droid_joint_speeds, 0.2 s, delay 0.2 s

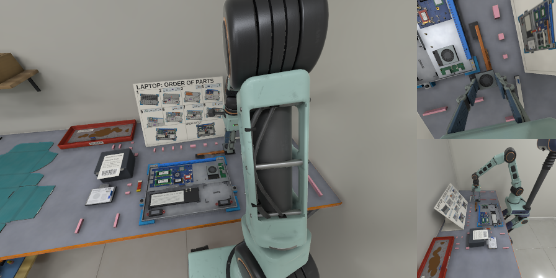R joints -16 22 -25 108 12 51 -105, 484 -39 869, 1 0 -100, 100 0 1, 48. Torso joints 243. Base. Camera 1 123 1384, 71 -10 -69, -14 -99 0

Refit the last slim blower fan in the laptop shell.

[-0.44, -0.27, 0.10, 0.36, -0.19, -0.12, 0.62, 0.73, 0.000, 0.000, 0.000, 0.00]
